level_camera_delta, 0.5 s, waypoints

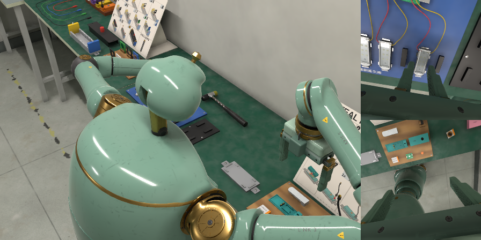R 257 712 679, 0 100 0, 56 0 -83, 110. L -86 1007 1288, 1 100 0, 55 0 -83, 26. Base. Camera 1041, -3 63 78, 100 4 0

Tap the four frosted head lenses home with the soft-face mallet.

R500500500 L501507500500500500496
